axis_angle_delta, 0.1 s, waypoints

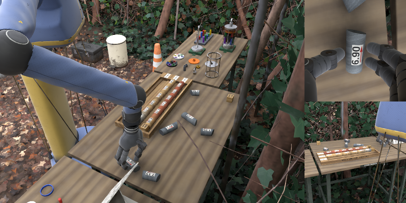R 471 -649 35, -9 -9 -99, -72 -68 12, 38, tips 0 -31 176, 15 30 178, -15 30 178. Base. Camera 605 -1410 953, -3 79 -61, 100 1 -4

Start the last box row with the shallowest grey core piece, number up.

position: 0.0 0.0 -0.3; rotation: 0.50 -0.73 -0.47 0.4; gripper: 3.8; thumb: 0.0 0.0 0.0; index: 0.0 0.0 0.0; middle: 0.0 0.0 0.0
base: 0.0 0.0 0.0
